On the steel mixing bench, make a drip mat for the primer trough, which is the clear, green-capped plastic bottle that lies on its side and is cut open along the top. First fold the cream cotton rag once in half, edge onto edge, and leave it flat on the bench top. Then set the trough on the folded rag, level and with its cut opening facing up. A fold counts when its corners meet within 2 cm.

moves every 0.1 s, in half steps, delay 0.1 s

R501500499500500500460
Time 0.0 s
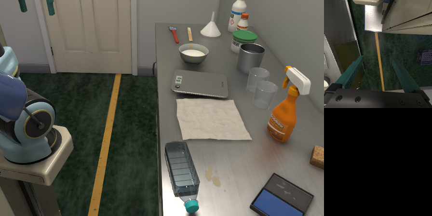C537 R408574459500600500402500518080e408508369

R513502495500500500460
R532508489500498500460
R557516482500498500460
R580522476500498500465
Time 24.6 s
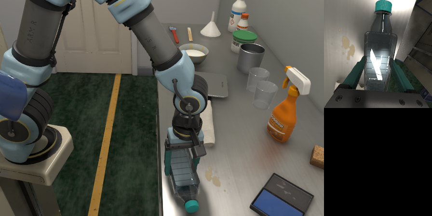C537 R519646370499600500402500482062e461515378

R500496500
R500488500
R500476500
R500464500
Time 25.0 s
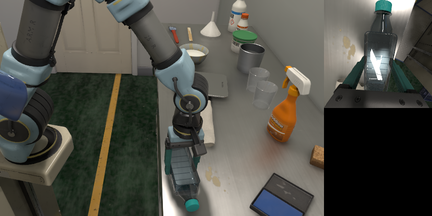C537 R519645370499600500402499482062e460514378

R500454503
R502444515500502500500
R505442535500506500500
R511458559500508500500
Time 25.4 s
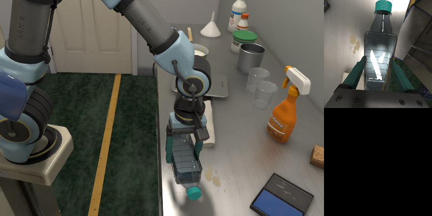C537 R520634372500600500401500484062e453512378

R515478577500510500500
R519492586500512500500
R519498586500512500500
R517498587500512500500
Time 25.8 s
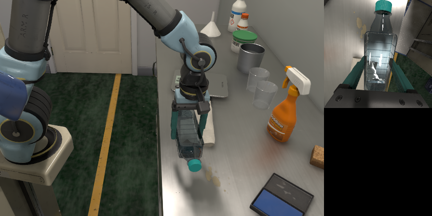C537 R523630389500600500400500492062e452511382

R517498587501512499500
R519498586501512499500
R519498586500512500500
R519504586500512500500
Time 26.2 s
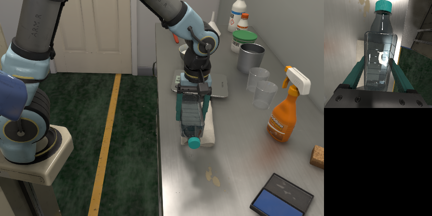C537 R528630408500600500400500501062e456513389

R523512581501512499500
R526530560
R527544539
R522546518500500500500
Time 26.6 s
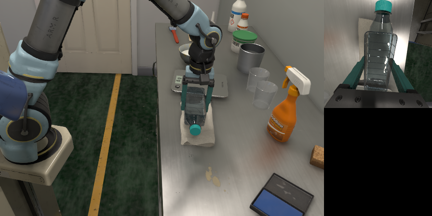C537 R533635424500600500400500508062e463518396

R516538504e533518506
R511528497
R508520497
R507514498
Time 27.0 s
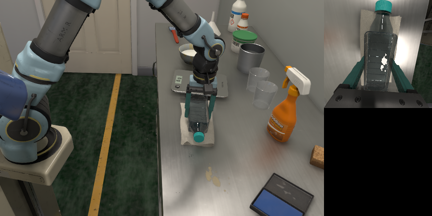C537 R536643425500600500400500508062e471522399

R504510498
hold
hold
hold
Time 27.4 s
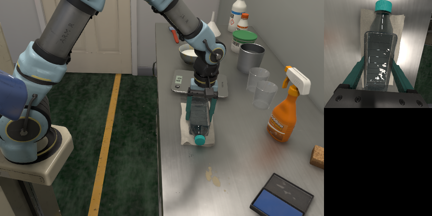C537 R537646425500600500400500508062e473524399

R500498500
hold
hold
hold
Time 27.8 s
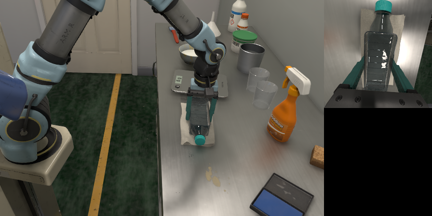C537 R537646425500600500400500508062e473524399

hold
hold
hold
hold
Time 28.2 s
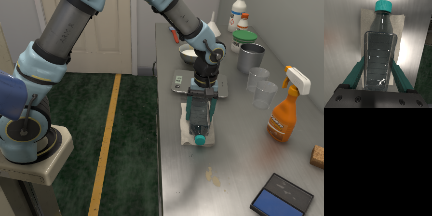C537 R537646425500600500400500508062e473524399

hold
hold
hold
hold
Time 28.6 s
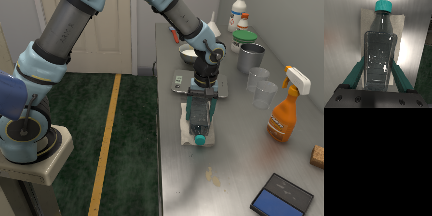C537 R537646425500600500400500508062e473524399

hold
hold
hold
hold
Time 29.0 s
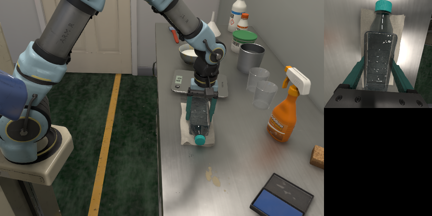C537 R537646425500600500400500508062e473524399

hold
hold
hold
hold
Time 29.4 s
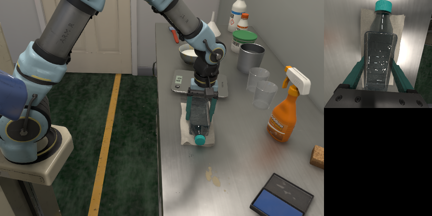C537 R537646425500600500400500508062e473524399

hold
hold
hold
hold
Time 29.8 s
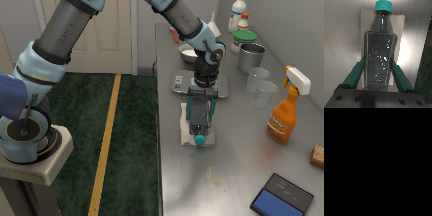C537 R537646425500600500400500508062e473524399

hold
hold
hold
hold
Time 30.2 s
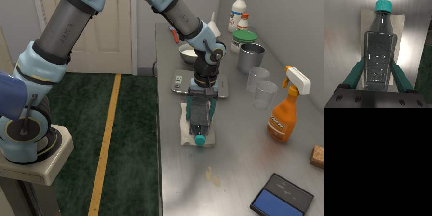C537 R537646425500600500400500508062e473524399

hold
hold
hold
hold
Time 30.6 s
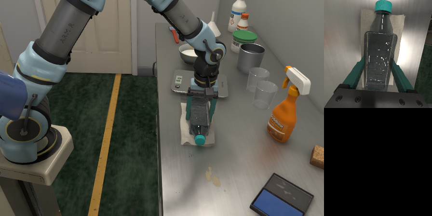C537 R537646425500600500400500508062e473524399

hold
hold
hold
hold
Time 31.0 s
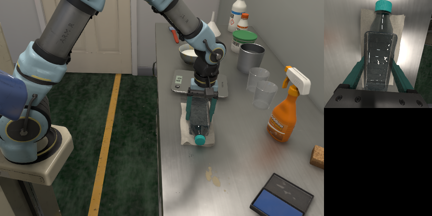C537 R537646425500600500400500508062e473524399

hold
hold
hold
R499500499500500500490
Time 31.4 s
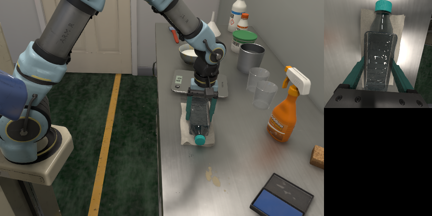C537 R537646425500600500400500508062e473524399

R499502499500500500518
hold
hold
R500498500
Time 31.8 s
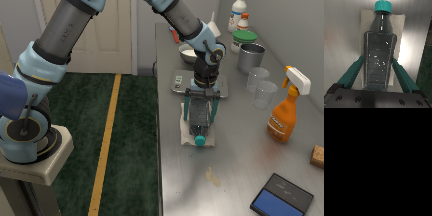C537 R537646425500600500400500508079e473524399

R500496500
R500482500
R499462499
R499440499
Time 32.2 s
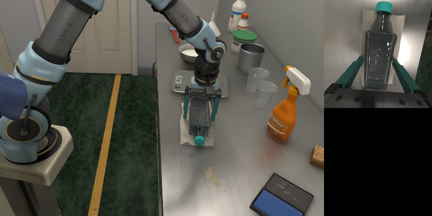C537 R537643425500600500400500508080e473523399

R499424499
R499412499
R499410499
R497426500
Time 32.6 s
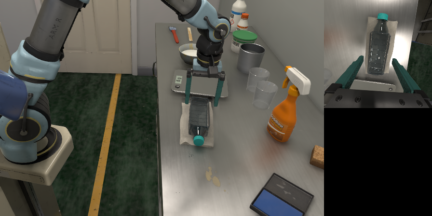C537 R537626425500600500400500508080e465518396

R499446501500500500500
R500470500
hold
hold
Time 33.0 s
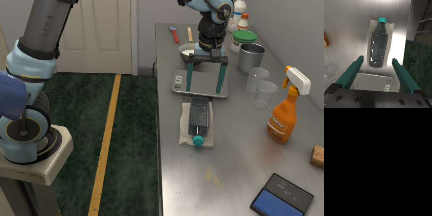C537 R537617425500600500400500508080e460516394

hold
hold
hold
hold
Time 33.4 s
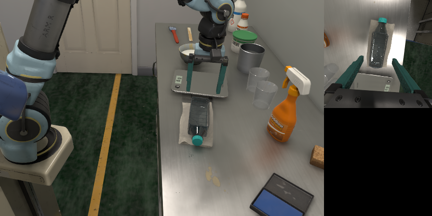C537 R537617425500600500400500508080e461516394

hold
hold
hold
hold
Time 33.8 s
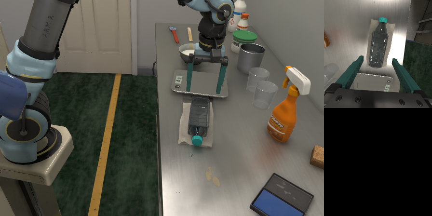C537 R537617425500600500400500508080e461516394

hold
hold
hold
hold
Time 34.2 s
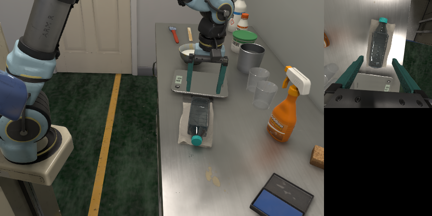C537 R537617425500600500400500508080e461516394

hold
hold
hold
hold
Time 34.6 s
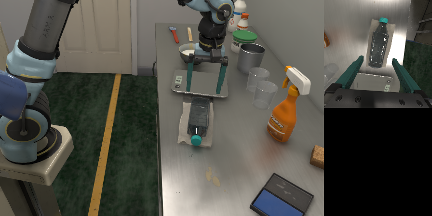C537 R537617425500600500400500508080e461516394

hold
hold
hold
hold
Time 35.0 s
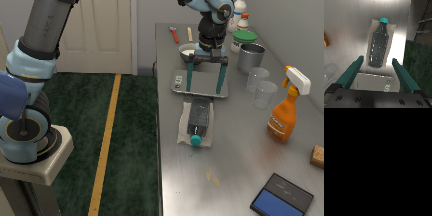C537 R537617425500600500400500508080e461516394

hold
hold
hold
hold
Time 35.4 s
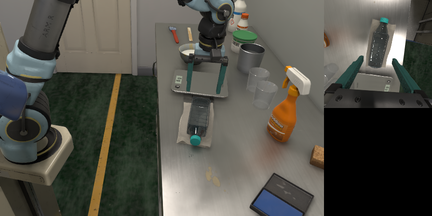C537 R537617425500600500400500508080e461516394

hold
hold
hold
hold
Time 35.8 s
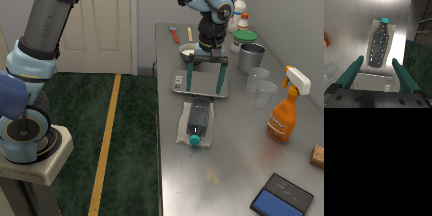C537 R537617425500600500400500508080e461516394

hold
hold
hold
hold
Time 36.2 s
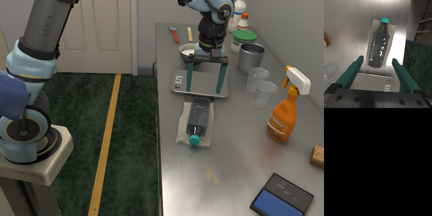C537 R537617425500600500400500508080e461516394

hold
hold
hold
hold
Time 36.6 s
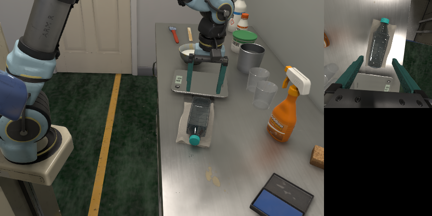C537 R537617425500600500400500508080e461516394

hold
hold
hold
hold
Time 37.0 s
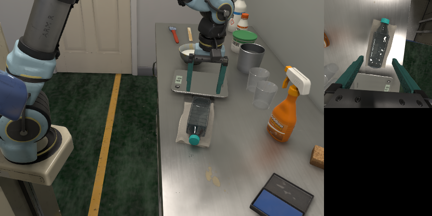C537 R537617425500600500400500508080e461516394

hold
hold
hold
hold
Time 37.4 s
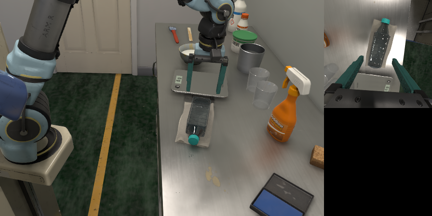C537 R537617425500600500400500508080e461516394

hold
hold
hold
hold
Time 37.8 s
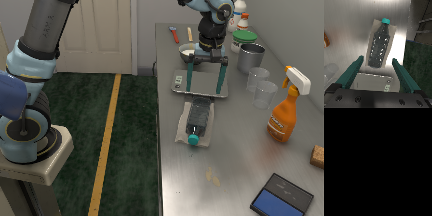C537 R537617425500600500400500508080e461516394

hold
hold
hold
hold
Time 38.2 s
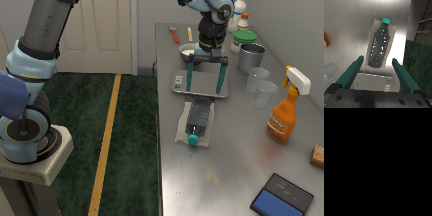C537 R537617425500600500400500508080e461516394

hold
hold
hold
hold
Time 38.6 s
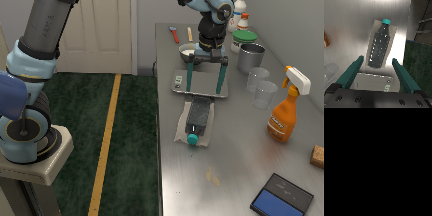C537 R537617425500600500400500508080e461516394

hold
hold
hold
hold
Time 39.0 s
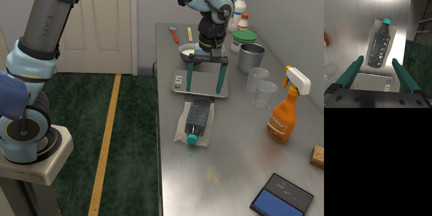C537 R537617425500600500400500508080e461516394

hold
hold
hold
hold
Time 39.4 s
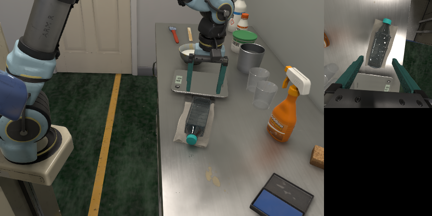C537 R537617425500600500400500508080e461516394

hold
hold
hold
hold
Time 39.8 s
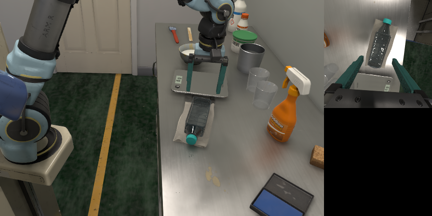C537 R537617425500600500400500508080e461516394

hold
hold
hold
hold
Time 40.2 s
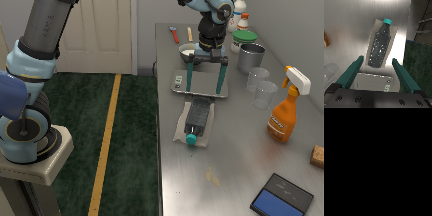C537 R537617425500600500400500508080e461516394

hold
hold
hold
hold
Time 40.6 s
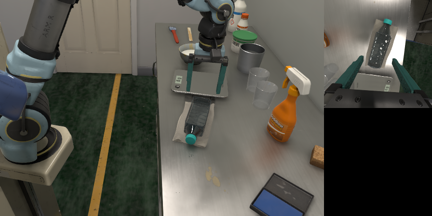C537 R537617425500600500400500508080e461516394

hold
hold
hold
hold
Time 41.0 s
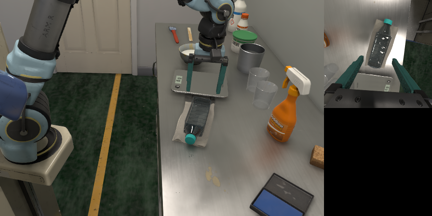C537 R537617425500600500400500508080e461516394

hold
hold
hold
hold
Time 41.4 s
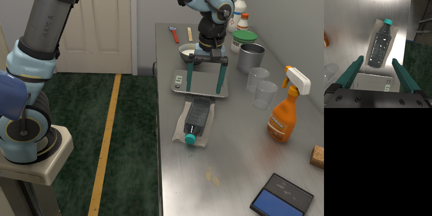C537 R537617425500600500400500508080e461516394

hold
hold
hold
hold
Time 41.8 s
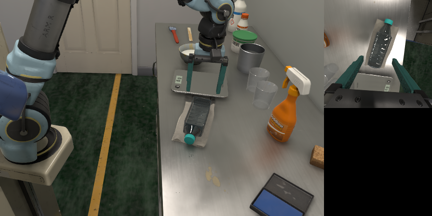C537 R537617425500600500400500508080e461516394

hold
hold
hold
hold
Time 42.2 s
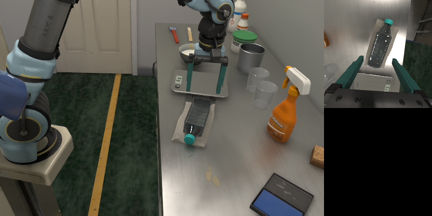C537 R537617425500600500400500508080e461516394

hold
hold
hold
hold
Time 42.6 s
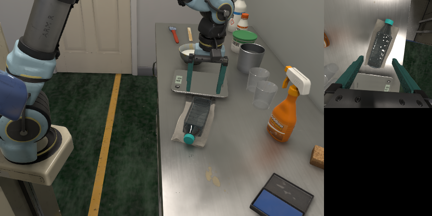C537 R537617425500600500400500508080e461516394

hold
hold
hold
hold
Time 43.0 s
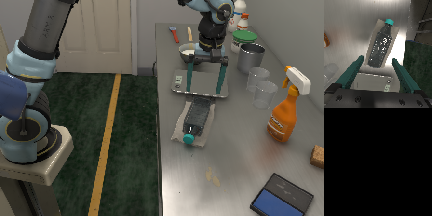C537 R537617425500600500400500508080e461516394

hold
hold
hold
hold
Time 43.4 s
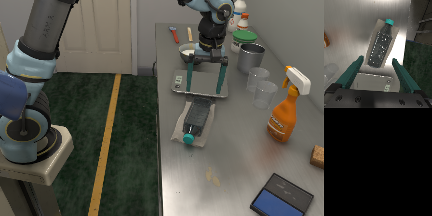C537 R537617425500600500400500508080e461516394

hold
hold
hold
hold
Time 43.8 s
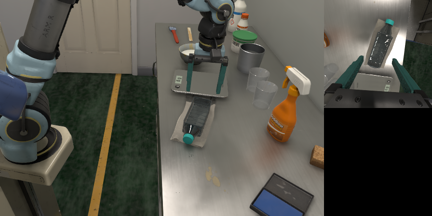C537 R537617425500600500400500508080e461516394

hold
hold
hold
hold
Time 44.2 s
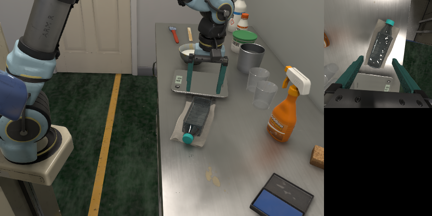C537 R537617425500600500400500508080e461516394

hold
hold
hold
hold
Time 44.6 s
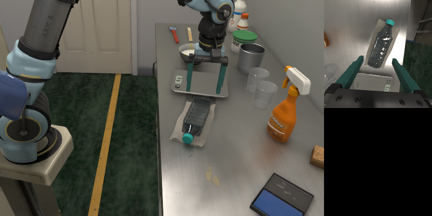C537 R537617425500600500400500508080e461516394

hold
hold
hold
hold
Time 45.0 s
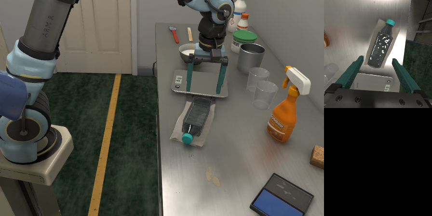C537 R537617425500600500400500508080e461516394

hold
hold
hold
hold
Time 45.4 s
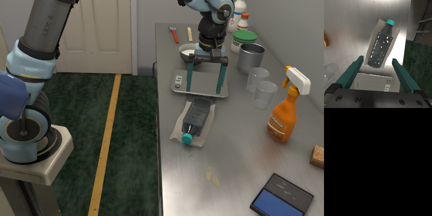C537 R537617425500600500400500508080e461516394

hold
hold
hold
hold
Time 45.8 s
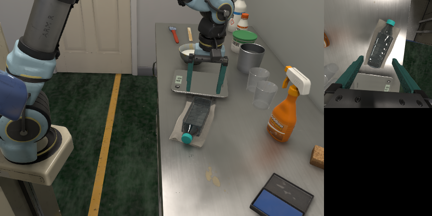C537 R537617425500600500400500508080e461516394

hold
hold
hold
hold
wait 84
done
